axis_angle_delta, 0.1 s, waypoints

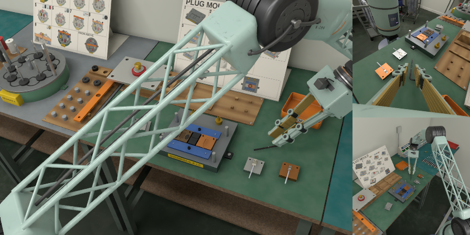R 689 -361 833, -41 56 -72, 81 58 -1, 24. Base. Camera -55 -458 1672, 60 36 -72, 44 -90 -9

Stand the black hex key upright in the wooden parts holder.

position: 0.0 0.1 -0.1; rotation: 0.80 -0.03 -0.59 1.3
base: 0.0 0.0 0.0
